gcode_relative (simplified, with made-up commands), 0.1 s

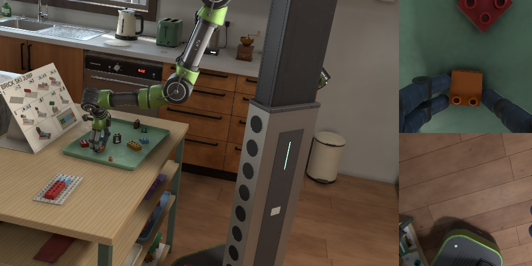R 307 -570 98, 4 -6 -100, -83 -56 0, 126, tips 0 -75 146, 12 74 147, -12 74 147. L 397 488 26, 0 0 -100, 57 -82 0, 29, tips 0 23 145, 12 -23 147, -12 -23 147. Base. Camera -1173 1130 814, 75 -54 -38, -54 -83 12

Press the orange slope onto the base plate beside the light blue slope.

T2 G91 G1 X0.0 Y0.0 Z0.0 A0.0 B0.0 C0.0 S13.5
T2 M100 (thumb) 0.0 -6.4 -2.1
T2 M100 (index) 0.0 5.0 -1.6
T2 M100 (middle) 0.0 4.7 -1.5
